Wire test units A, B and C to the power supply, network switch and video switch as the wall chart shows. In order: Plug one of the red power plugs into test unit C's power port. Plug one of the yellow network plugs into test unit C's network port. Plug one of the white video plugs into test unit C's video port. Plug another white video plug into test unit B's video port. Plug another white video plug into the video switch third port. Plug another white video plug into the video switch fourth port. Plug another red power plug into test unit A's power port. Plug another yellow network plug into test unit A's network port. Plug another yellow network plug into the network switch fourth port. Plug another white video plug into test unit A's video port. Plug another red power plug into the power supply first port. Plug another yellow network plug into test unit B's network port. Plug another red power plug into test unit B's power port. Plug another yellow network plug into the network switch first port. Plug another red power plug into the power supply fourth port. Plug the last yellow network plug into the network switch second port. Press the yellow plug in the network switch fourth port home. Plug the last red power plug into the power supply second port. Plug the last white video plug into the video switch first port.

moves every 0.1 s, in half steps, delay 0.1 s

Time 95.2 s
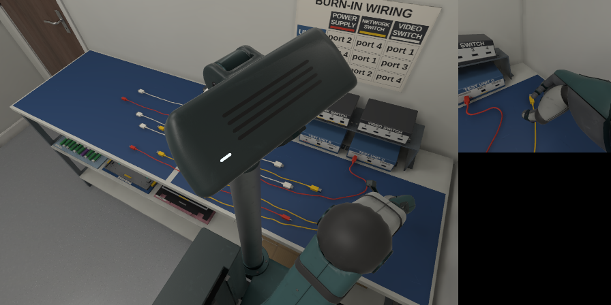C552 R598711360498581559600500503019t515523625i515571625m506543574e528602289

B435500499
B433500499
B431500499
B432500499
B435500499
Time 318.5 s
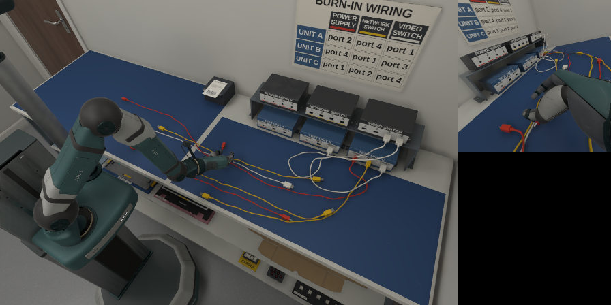C552 R467727427524551582596500472016t515525625i515569625m506544574e405618378

R476516515
R490504507
hold
hold
R507506527500496500500
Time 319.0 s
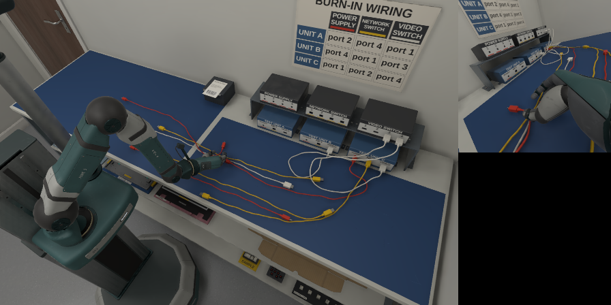C552 R462730430521552583597500476016t515525625i515569625m506544574e405620380

R515512555500492500500
R516516562500492500500
R514520552500494500500
R508524535500496500500
R503522517500498500500
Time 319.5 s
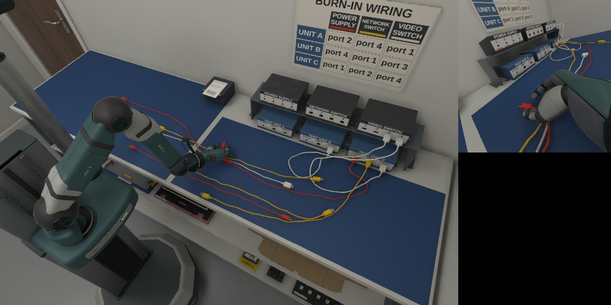C552 R465733442516552584598500481016t515525625i515569625m506544574e406625385

R499514506
R499504502
hold
hold
Rt499505500i500495500
hold
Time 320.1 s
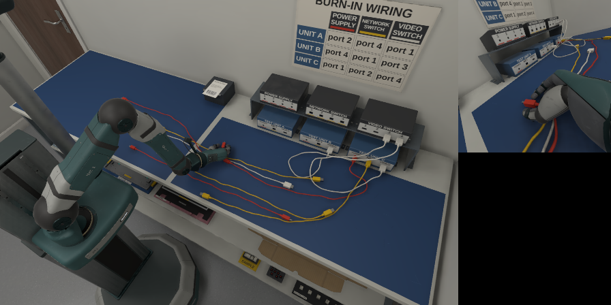C552 R465736445515552584598500482015t516526624i515569625m506544574e407628387

Rt499505500i500495500
Rt499505500i500494500
Rt499506500i500494500
Rt499506500i500493500
Rt499506499i501493499
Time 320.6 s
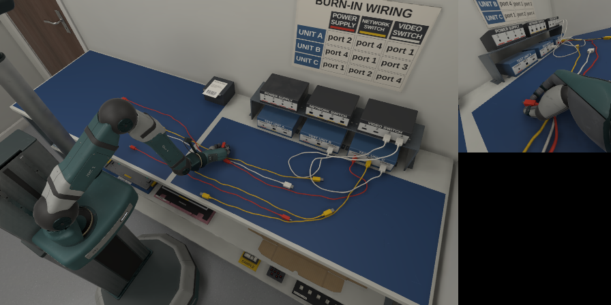C552 R465736445515551584598500482006t516532625i516562626m506544574e407628387

Rt499507499i501492499
Rt500505498i501494498
Rt500512496i502488496m500500498
Rt501518493i503482493m500500497
Rt501519493i503482493m500500497
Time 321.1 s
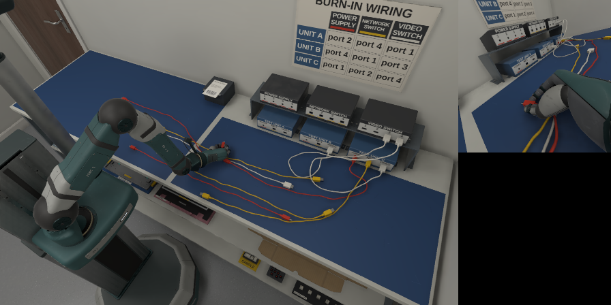C552 R465736445515552584598500482001t516535625i516558626m506544573e407628387

Rt500516495i502485494m500500497
Rt499510497i501490496m500500497
R500482500t499508498i501491497m500500497
R500452500t500510497i502490497m500500497
R514422498500502500500t501509497i502491497m500500497
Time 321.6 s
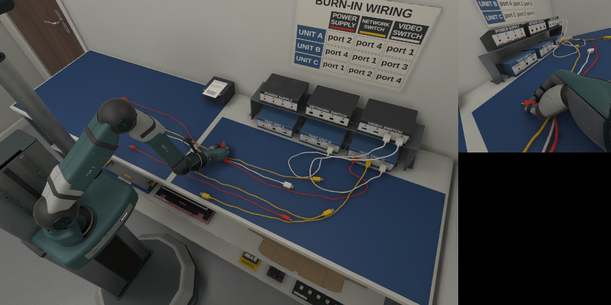C552 R465735445515552584598500482001t516535625i516558626m506544569e407627387

R536408494501506503500i501491497m500500497
R570420492501512507500m500500497
R605450491502516510500m500500497
R626472489504518511500t501510497
R630480484503520512500t501512496i502489496m500501498
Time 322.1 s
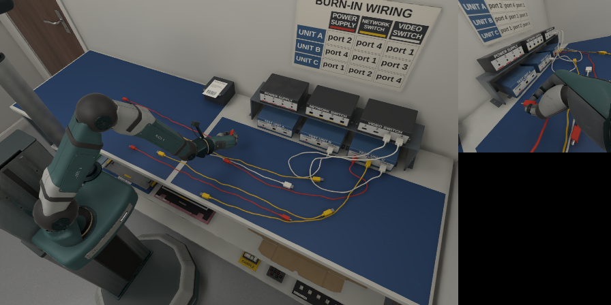C552 R480715443520551584597505474001t516535624i516558626m506544564e402616378

R616482482502516510500t501513496i502487496
R593484483501512507500t501515495i502486495
R561490486502508505500t502516494i503484494
R528496491t502518494i503482493
Rt502515495i503485494
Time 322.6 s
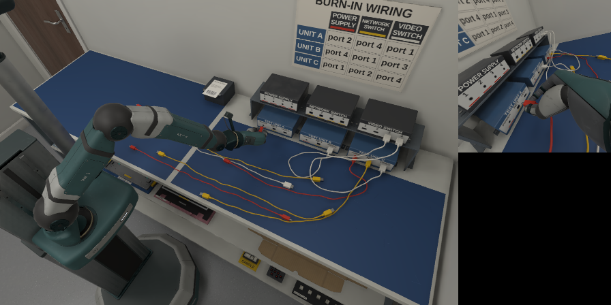C552 R507711441526552582591514462001t516536624i516558626m506545563e410623376

R500500496501500498500t501510497i502490497
Rt501508498i501492498
hold
Ri501491497
hold
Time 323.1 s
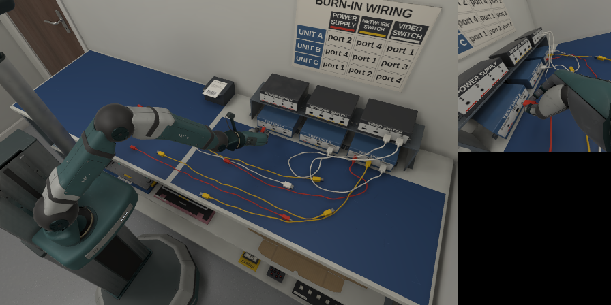C552 R508711440527551582591514462002t516535625i516559626m506545563e411623376

hold
R500500500
hold
hold
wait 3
B496500499
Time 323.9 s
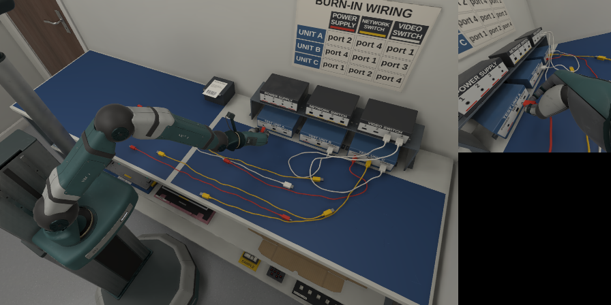C552 R508711440527551582591514462002t516535625i516558626m506545563e411623376

B485500499
B471500499
B458500500
B448500499
B443500498
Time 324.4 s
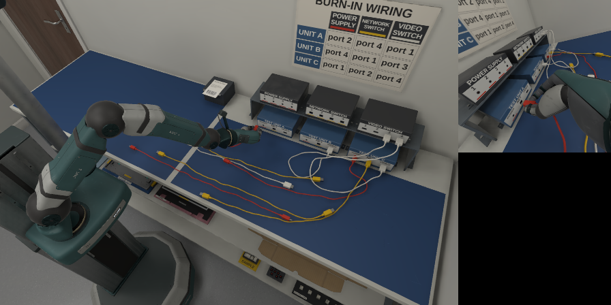C552 R499711445527551582591514461002t516535625i516558626m506545563e401623381

B442500498
B446500498
B453500497
B463500498
B477500499
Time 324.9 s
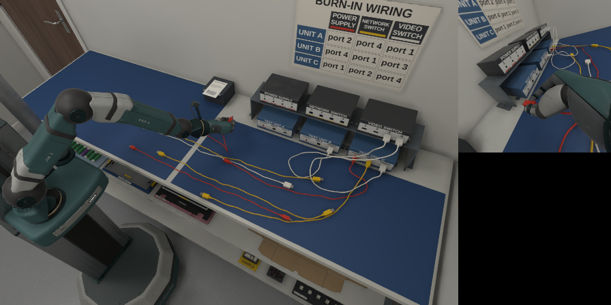C552 R474711459528551581591513460002t516535625i516558626m506545563e375623395

hold
hold
hold
hold
B500500500
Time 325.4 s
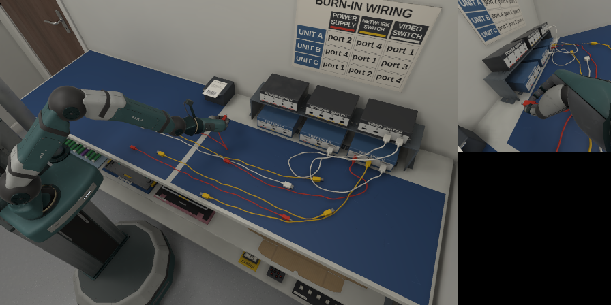C552 R469711461528551581591514460002t516535625i516558626m506545563e371623398

R501500498
hold
hold
hold
R529506494500502500500
R561512486500506500500
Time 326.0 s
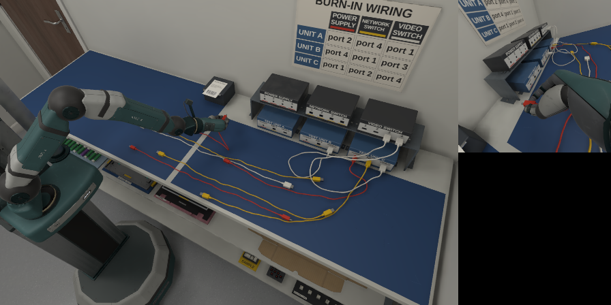C552 R469711461528551581591514460002t516535625i516558626m506545563e371623398

R591518480501508498500
R607522476499510497500t502511497i502490497
R614530473499510497500t502513496i502489496
R606540474499508497500t502515495i502487495
R575560486t501516494i502485494
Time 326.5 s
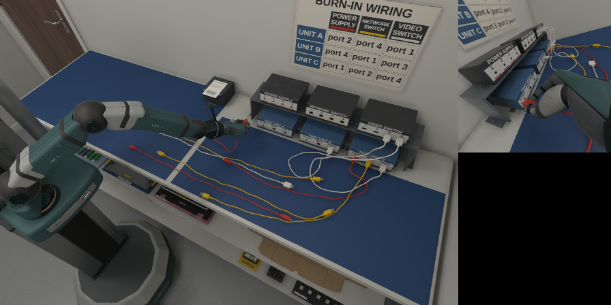C552 R496718456535551578587512453002t517535625i516558626m506545563e385646398

R539572502t502517494i503483494
R523554517t502518493i503482493
R518528524501498498500t502517494
R510510516
Rt501514495i502485494
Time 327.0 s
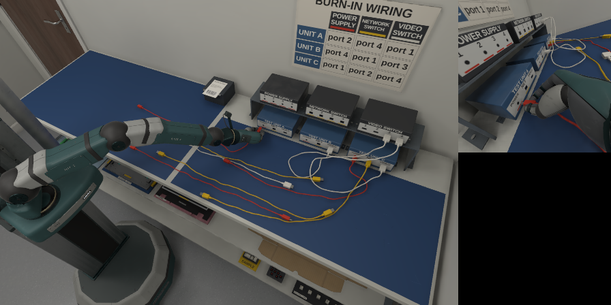C552 R506731460535551578588512453001t517536624i516558626m506545563e389664400

Rt501509497i502490497
Rt500508498i501491498
R502500501
R505500502i501491497
R506500505498500499500
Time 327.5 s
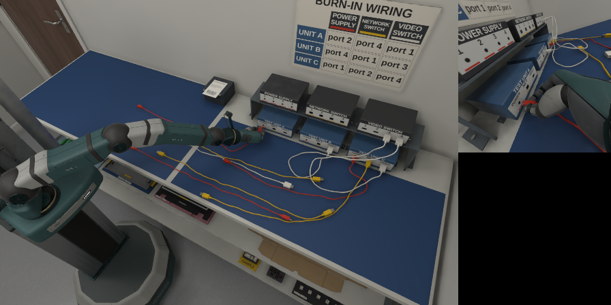C552 R506731460535551578588512453002t516535625i516559626m506545562e389664400

R505500504
R503500503500500500500
R503498503
R503500503
R503500503
